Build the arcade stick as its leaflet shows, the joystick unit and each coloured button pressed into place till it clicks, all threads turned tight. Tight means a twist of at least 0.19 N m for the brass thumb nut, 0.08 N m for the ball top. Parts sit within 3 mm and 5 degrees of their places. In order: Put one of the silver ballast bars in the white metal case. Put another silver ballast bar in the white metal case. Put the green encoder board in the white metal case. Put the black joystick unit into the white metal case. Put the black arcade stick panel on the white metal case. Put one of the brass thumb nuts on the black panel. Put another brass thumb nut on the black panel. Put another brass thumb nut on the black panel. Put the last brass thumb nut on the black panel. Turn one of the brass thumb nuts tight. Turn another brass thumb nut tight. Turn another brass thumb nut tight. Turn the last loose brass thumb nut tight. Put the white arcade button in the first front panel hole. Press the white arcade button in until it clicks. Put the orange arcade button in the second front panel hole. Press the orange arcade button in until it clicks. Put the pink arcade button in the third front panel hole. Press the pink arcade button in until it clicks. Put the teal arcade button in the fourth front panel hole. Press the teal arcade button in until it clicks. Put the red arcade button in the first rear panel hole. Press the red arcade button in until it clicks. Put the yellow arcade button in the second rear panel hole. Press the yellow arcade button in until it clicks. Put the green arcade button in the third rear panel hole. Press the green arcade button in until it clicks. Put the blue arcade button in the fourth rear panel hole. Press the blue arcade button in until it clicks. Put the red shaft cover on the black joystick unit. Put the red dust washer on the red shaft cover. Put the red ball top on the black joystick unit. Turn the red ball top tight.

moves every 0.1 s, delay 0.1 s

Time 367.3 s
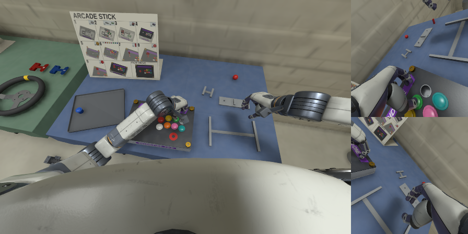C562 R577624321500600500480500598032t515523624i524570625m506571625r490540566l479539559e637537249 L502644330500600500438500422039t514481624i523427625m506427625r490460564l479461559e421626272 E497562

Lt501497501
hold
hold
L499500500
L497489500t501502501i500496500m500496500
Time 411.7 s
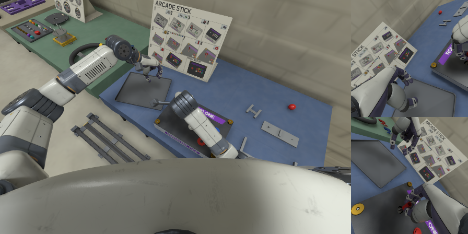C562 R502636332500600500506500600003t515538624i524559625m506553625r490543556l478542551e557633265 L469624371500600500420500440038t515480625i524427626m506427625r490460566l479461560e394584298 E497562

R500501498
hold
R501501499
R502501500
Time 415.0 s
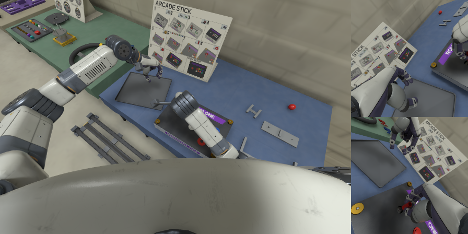C562 R502637332500600500506500600003t515538624i524559625m506553625r490543556l478542551e557633265 L469624371500600500420500440038t515480625i524427626m506427625r490460566l479461560e394584298 E497562

R499503500
hold
hold
hold
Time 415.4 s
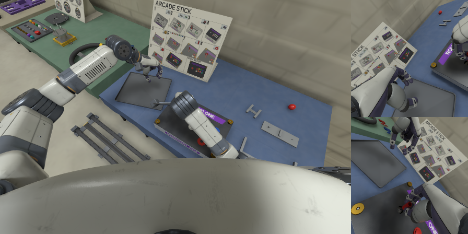C562 R502637332500600500506500600003t515538624i524559625m506553625r490543556l478542551e557633265 L469624371500600500420500440038t515480625i524427626m506427625r490460566l479461560e394584298 E497562

R501502501
R502501502
hold
R500501502
Rt502510497m501499500
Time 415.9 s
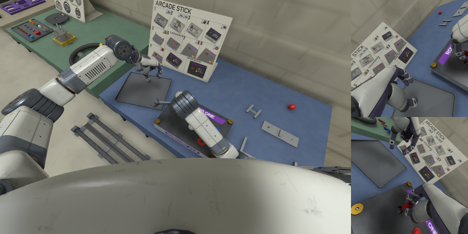C562 R502637332500600500506500600003t515538624i524559625m506553625r490543556l478542551e557633265 L469624371500600500420500440038t515480625i524427626m506427625r490460566l479461560e394584298 E497562

R499501501
R498501500
R497501500
R497501499
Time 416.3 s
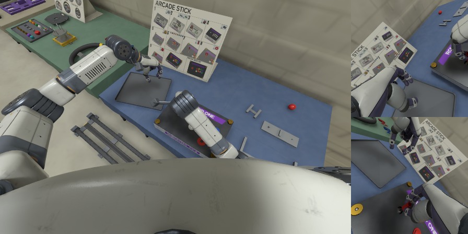C562 R502637332500600500506500600003t515537624i524559625m506552625r490543556l478542551e557633265 L469624371500600500420500440038t515480625i524427626m506427625r490460566l479461560e394584298 E497562

hold
R497501498
hold
R498501497
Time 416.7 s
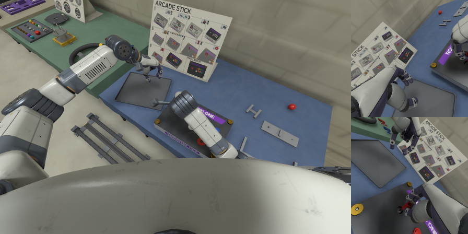C562 R502637332500600500506500600003t515537624i524559625m506552625r490543556l478542551e556633265 L469624371500600500420500440038t515480625i524427626m506427625r490460566l479461560e394584298 E497562

R500501498
R501502498
R501502499
R502501500
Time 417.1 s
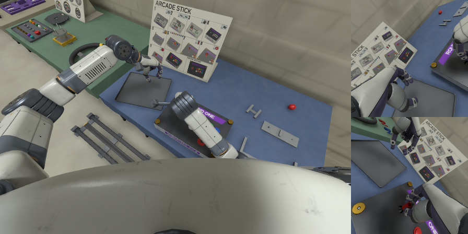C562 R502637331500600500506500600003t515537624i524559625m506552625r490543556l478542551e557633264 L469624371500600500420500440038t515480625i524427626m506427625r490460566l479461560e394584298 E497562

R502501500
R502501501
hold
R502501502
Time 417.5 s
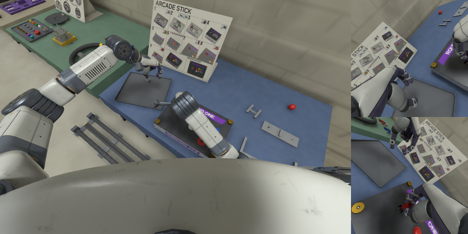C562 R502637331500600500506500600003t515537624i524559625m506552625r490543556l478542551e557633265 L469624371500600500420500440038t515480625i524427626m506427625r490460566l479461560e394584298 E497562

hold
R501501502
R499501502t501509497i498491496m500501500
R498501501t501507498i499492497m500502500
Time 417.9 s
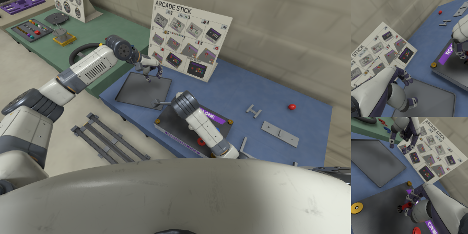C562 R503637332500600500506500600003t515537624i524559625m506552625r490543556l478542551e558633265 L469624371500600500420500440038t515480625i524427626m506427625r490460566l479461560e394584298 E497562

R498501499
Rm500501500
hold
hold
